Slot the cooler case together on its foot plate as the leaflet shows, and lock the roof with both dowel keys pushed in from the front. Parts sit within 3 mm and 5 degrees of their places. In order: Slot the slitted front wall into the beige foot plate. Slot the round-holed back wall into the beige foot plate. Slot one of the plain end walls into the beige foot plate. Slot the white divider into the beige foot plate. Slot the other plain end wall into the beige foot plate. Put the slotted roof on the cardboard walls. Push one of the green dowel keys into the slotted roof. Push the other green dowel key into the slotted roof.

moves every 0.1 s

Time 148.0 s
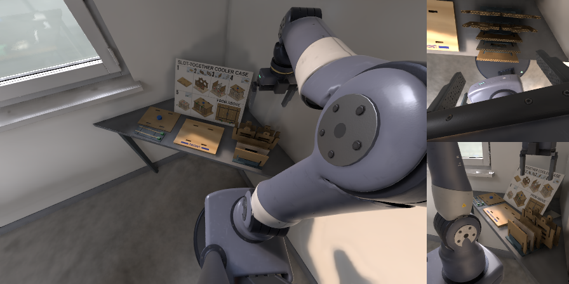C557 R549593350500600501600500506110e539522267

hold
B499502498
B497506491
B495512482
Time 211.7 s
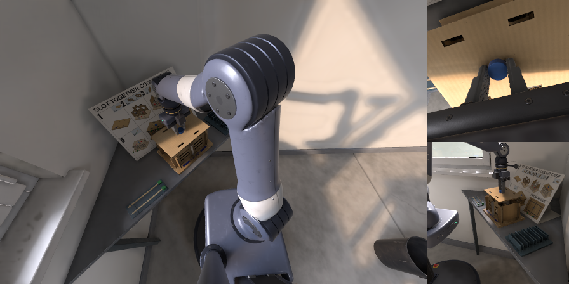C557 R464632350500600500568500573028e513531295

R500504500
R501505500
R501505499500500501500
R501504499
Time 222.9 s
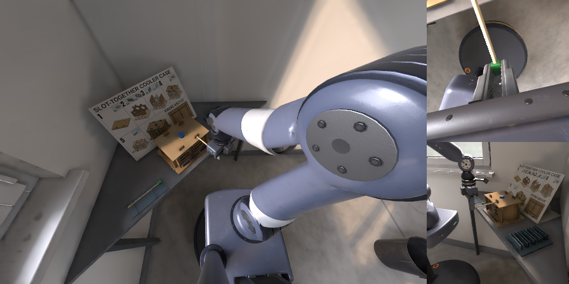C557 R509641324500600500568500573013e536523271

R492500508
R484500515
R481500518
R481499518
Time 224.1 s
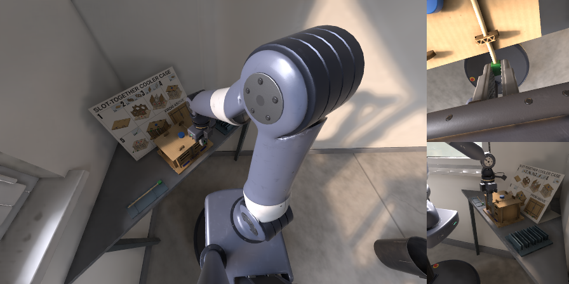C557 R490641341500600499568500573013e525526288

R493499507
R494499506
hold
R500500501
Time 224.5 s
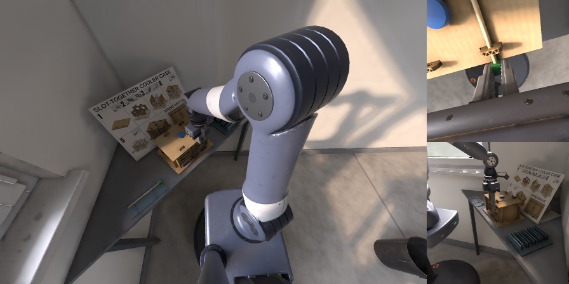C557 R487640343500600499568500573013e523527290

hold
hold
hold
R501499499500500500512
hold
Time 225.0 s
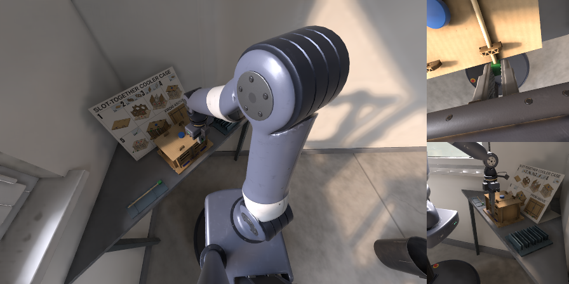C557 R487640343500600499568500573017e523527290

hold
hold
R501498500
R501486500
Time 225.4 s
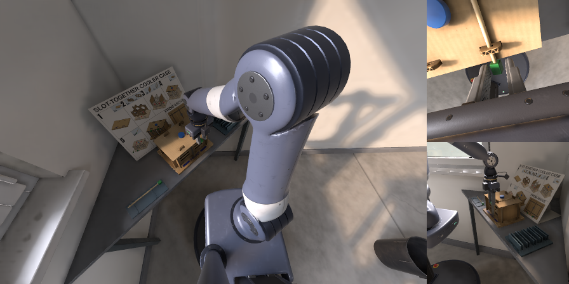C557 R488640343500600499568500573025e523527290

R500473499
R495466495500498501500
R490467491500496500500
R485479487500490500500
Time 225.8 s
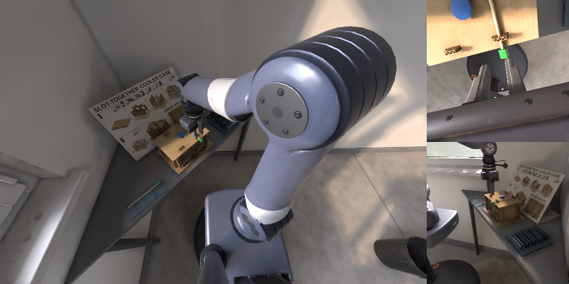C557 R484626341500600500564500577025e527525283

R482494484500485500500
R480502483500483500500
R480505483500482500500
R480506483500482500500
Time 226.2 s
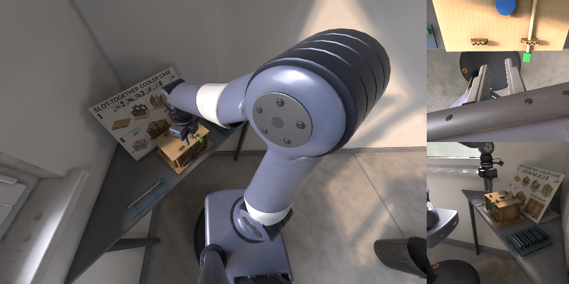C557 R475627333500600500542500591025e525525281

R481506483499482501500
R481506483499482501500
R480507483500482500500
R480507483500483500500
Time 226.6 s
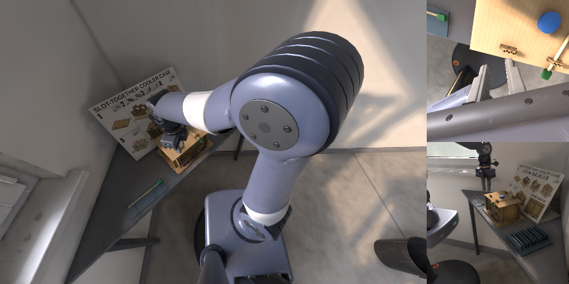C557 R466630325501600500516500599025e522525281

R481506483500483501500
R481505483500482501500
R481506483500482500500
R480507483500482500500
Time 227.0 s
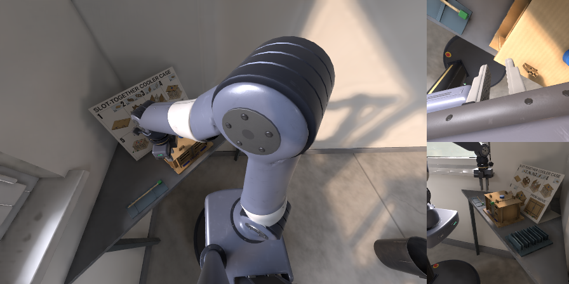C557 R457633318501600500488500599025e517526281

R480506483499483501500
R481506484499483501500
R481507484500482500500
R482509484500482500500
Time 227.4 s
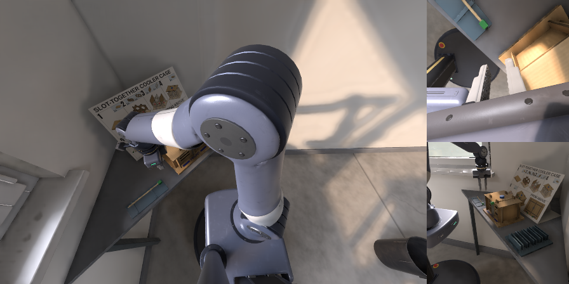C557 R448636310501600500462500592025e511528280

R483512484500482501500
R484517486500483501500
R485523487500484500500
R488530490500486500500
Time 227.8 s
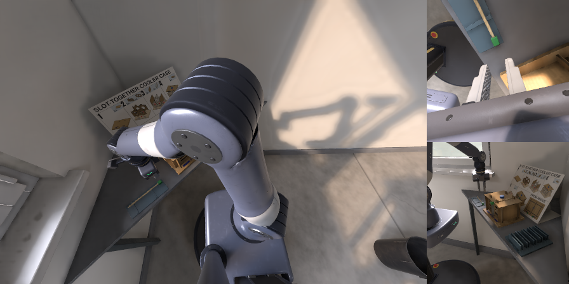C557 R441645304501600500440500580025e503531281

R492533493500488501500
R497527496499491501500
R500518498499494500500
R501509500500497500500
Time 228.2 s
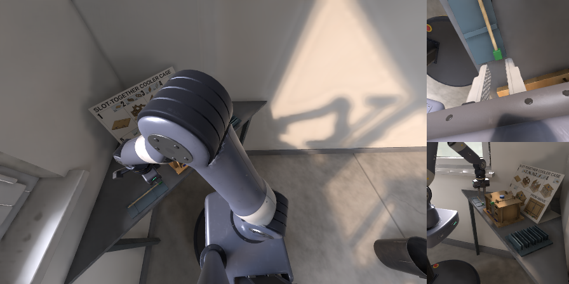C557 R440656303501600500430501572025e495536283

R501503500
hold
hold
R501508500
R501518500
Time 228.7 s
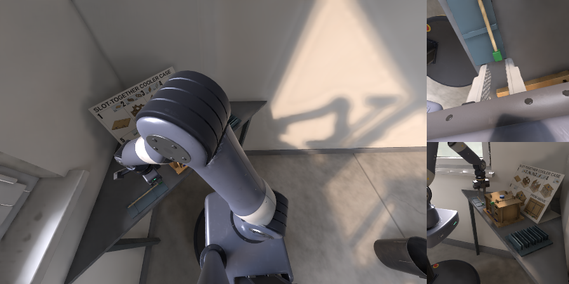C557 R439658303500600500430500572025e493537283

R501523500
R501521500500501501500
R501517500
R501512500
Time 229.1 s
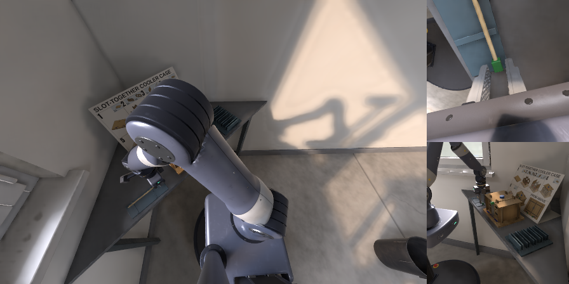C557 R440666303500600500431500572025e488541285

R500506500
hold
hold
hold
R501499500500500500475
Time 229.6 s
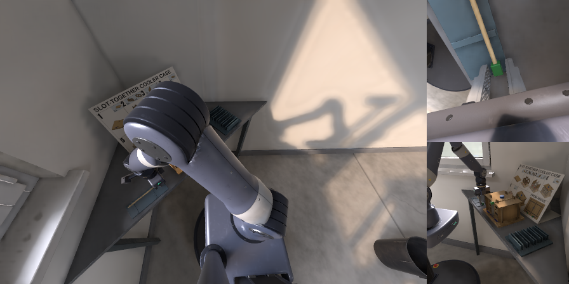C557 R439669303500600500431500572025e487542286

hold
hold
hold
hold
hold
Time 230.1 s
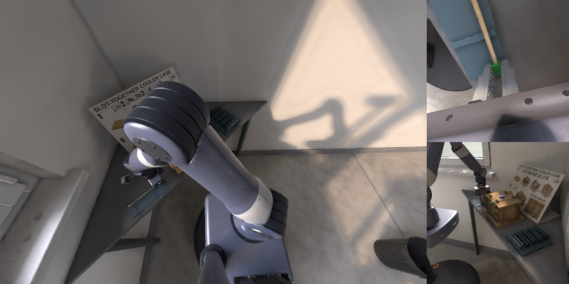C557 R439669303500600500431500572013e487542286

R501492500
R501478500
R506469499500502500500
R514468499500507500500
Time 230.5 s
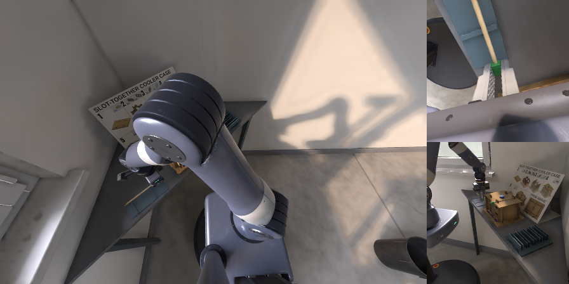C557 R441659303500600500433500574013e492537284

R520475499500512500500
R524482498500516500500
R526487498500517500500
R528488499500518499500
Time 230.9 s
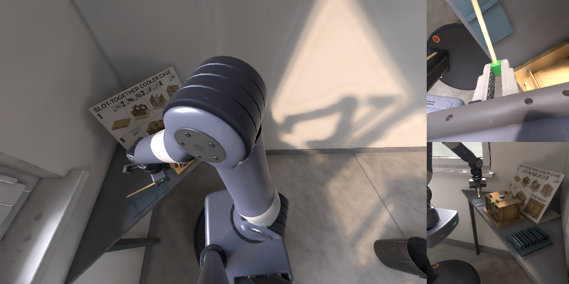C557 R452651302499600500452499588013e503531281

R528488499500519499500
R527489498500519500500
R527489498500518500500
R527489498500518500500
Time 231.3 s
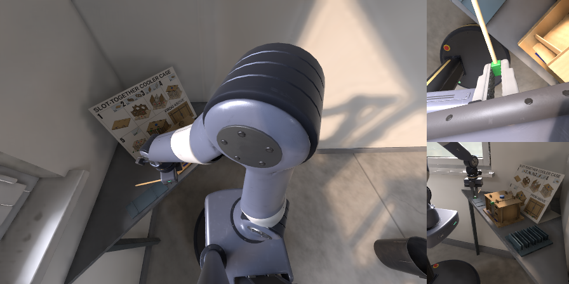C557 R462647302499600500476500597013e514526278

R527489498500518499500
R527489498500518499500
R528489499500518500500
R528489499500518500500
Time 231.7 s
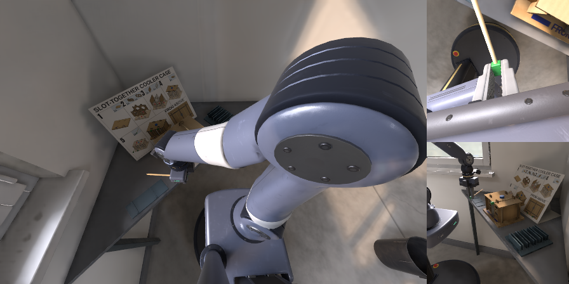C557 R475642301499600500507500600013e526524273

R527489499500518500500
R527489498500519499500
R527490498500518499500
R527489498500518500500
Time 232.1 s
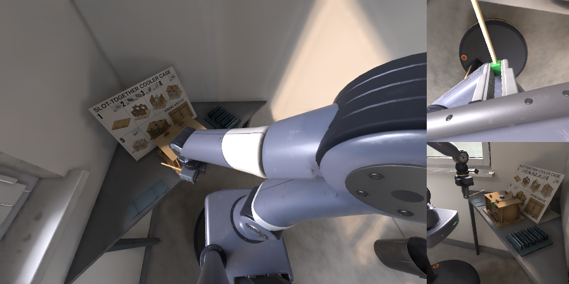C557 R487637300500600500535500594013e538522267

R527489498500518500500
R527490498500518499500
R526495499500517499500
R524504499500516500500
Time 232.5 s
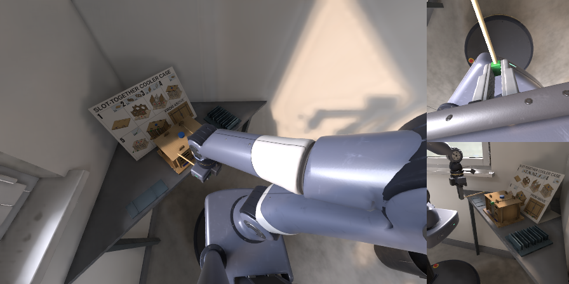C557 R498634300500600500559500581013e548523258

R518511499500513500500
R509515500500509499500
R503513500500505499500
R501507500
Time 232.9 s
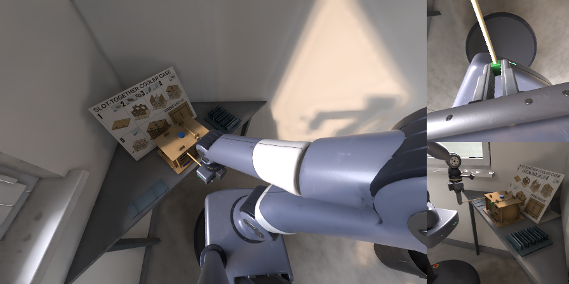C557 R502640300500600500568500573013e547523258

hold
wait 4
R500500501
hold
hold
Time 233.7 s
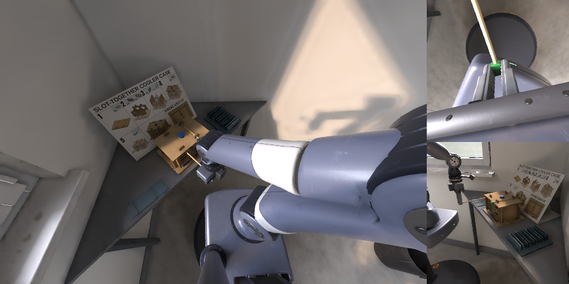C557 R502640300500600500568500573013e546523259

hold
R496500503
R492501507
R491501508
R493501507
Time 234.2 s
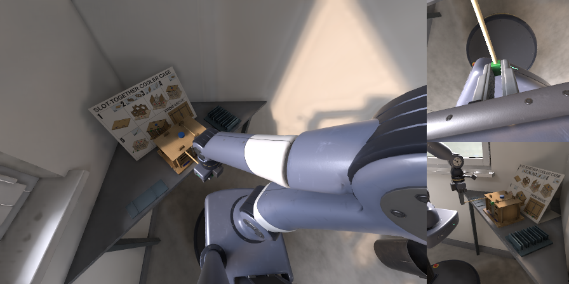C557 R499640302500600500568500573013e543523262

R494501507501500501500
R494501507
R493500507
R493500507
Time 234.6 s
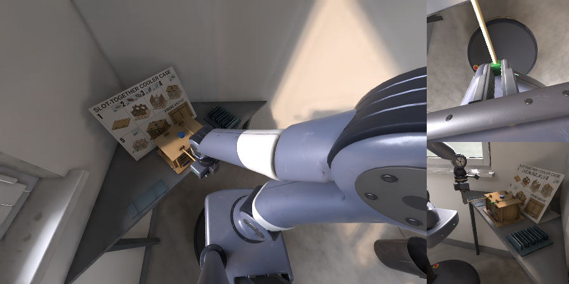C557 R496641305500600501568500573013e540522265

R494500506
R495500505
R497499504
hold
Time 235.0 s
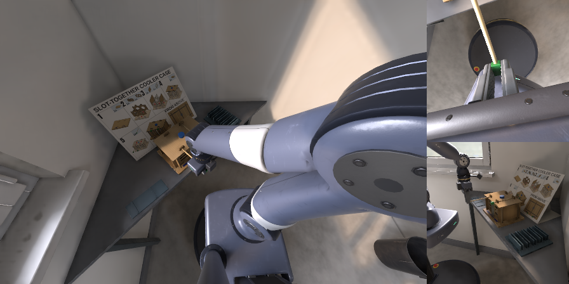C557 R493641307500600501568500573013e538522267

hold
hold
R493500507
R485500515
R481500518
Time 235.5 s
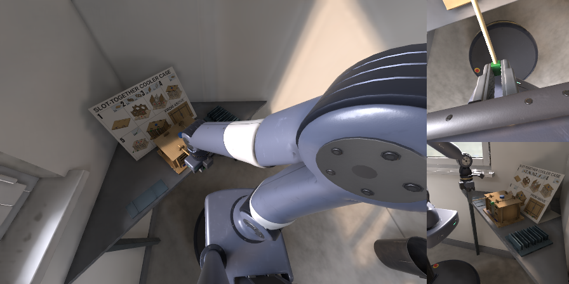C557 R490641311500600500568500573013e534523270

R481500518500500500500
R481500519
R481500519
R483499516
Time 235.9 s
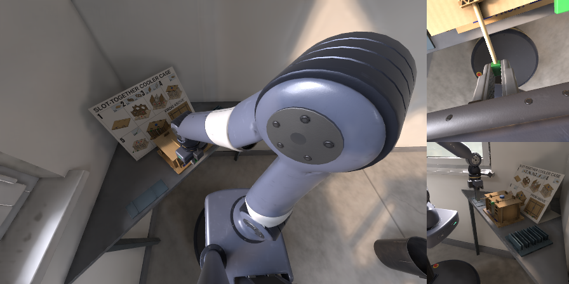C557 R481641319500600500568500573013e527524277

R486499514
R490500510
R492500508
R493499508
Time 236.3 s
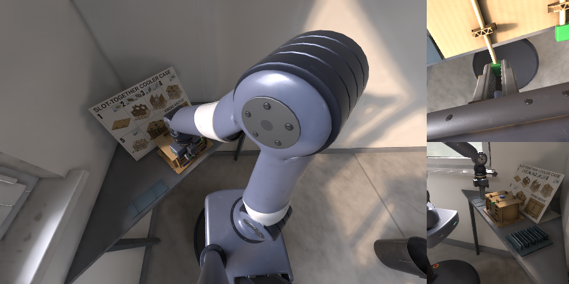C557 R475641324500600500568500573013e522525281

R494500507
R494500507
R494500506
R496500504
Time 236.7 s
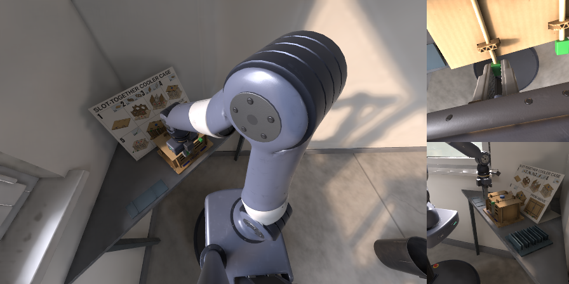C557 R472641327500600500568500573013e519526284

hold
hold
R501500500500500500517
hold
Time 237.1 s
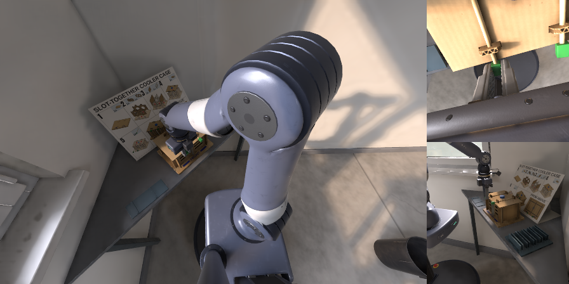C557 R472641327500600500568500573017e519526284

hold
hold
R501497499
R501486499
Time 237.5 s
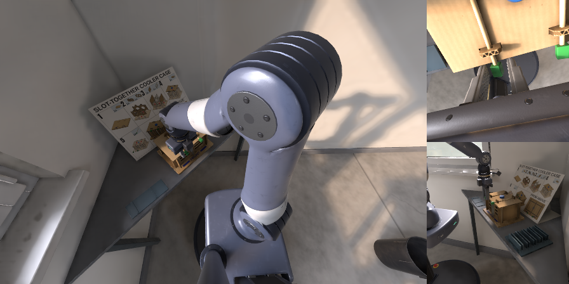C557 R472640327500600500568500573030e519526284

R502474499
R505466496
R509463493
R512463490
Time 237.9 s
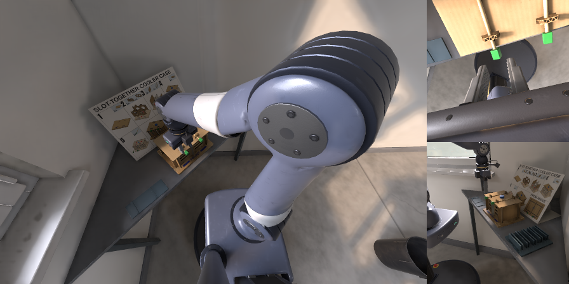C557 R473629326500600501568500573030e527524277

R513468488
R511477490
R508485493
R504492497
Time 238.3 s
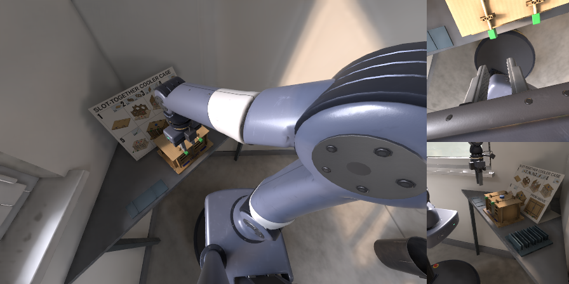C557 R478617322500600501568500573030e535523269

hold
hold
hold
hold
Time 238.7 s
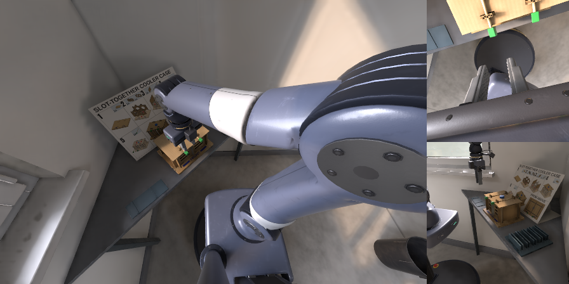C557 R478616321500600500568500573030e536523269

R501500500
hold
hold
hold
